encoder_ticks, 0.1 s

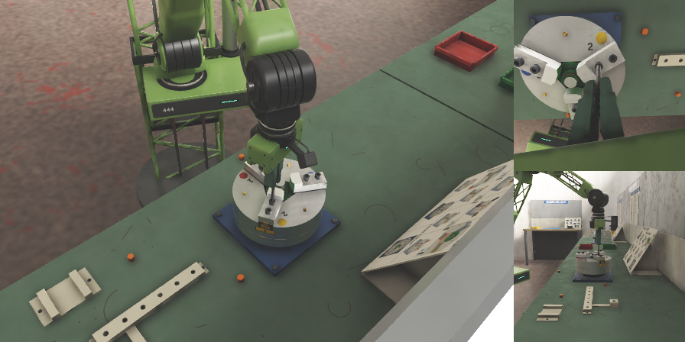R joints -7 28 95 0 57 -33, 828 91 186, 0 -1 -100, 64 -77 1, 5. Torso joints 567. Base. Camera 1393 -103 838, -67 19 -72, 25 97 2
1970,2363,3129,2043,2700,1673,5,567,0,0,2048

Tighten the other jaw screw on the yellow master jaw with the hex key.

1970,2362,3131,2049,2699,1897,0,567,0,0,2048
